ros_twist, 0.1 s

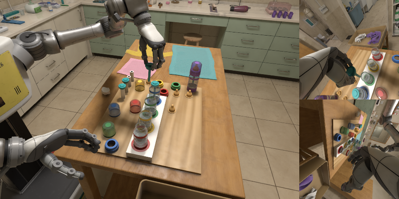R 619 -150 1052, 90 10 -42, -18 97 -16, 78, tips 11 4 134, 25 98 136, 6 98 135, -11 99 131. L 659 253 1142, -1 1 -100, -89 46 1, 31, tips 14 -26 134, 25 -73 135, 7 -73 135, -11 -46 61. Base. Camera 858 -357 1499, -24 73 -64, 94 33 2

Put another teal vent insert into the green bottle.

right_twist: {linear: {x: 0.001, y: -0.007, z: -0.002}, angular: {x: 0.00, y: 0.00, z: 0.00}}
right_gripper: {position: 0.078}
right_thumb: {thumb_x: 0.000, thumb_y: 0.000, thumb_z: 0.000}
right_index: {index_x: 0.000, index_y: 0.000, index_z: 0.000}
right_middle: {middle_x: 0.000, middle_y: 0.000, middle_z: 0.000}
right_ring: {ring_x: 0.000, ring_y: 0.000, ring_z: 0.000}
left_twist: {linear: {x: 0.021, y: -0.036, z: -0.208}, angular: {x: 0.00, y: 0.00, z: 0.00}}
left_gripper: {position: 0.017}
left_thumb: {thumb_x: 0.000, thumb_y: 0.000, thumb_z: 0.000}
left_index: {index_x: 0.000, index_y: 0.000, index_z: 0.000}
left_middle: {middle_x: 0.000, middle_y: 0.000, middle_z: 0.000}
left_ring: {ring_x: 0.000, ring_y: 0.000, ring_z: 0.000}
cmd_vel: {linear: {x: 0.000, y: 0.000}, angular: {z: 0.00}}
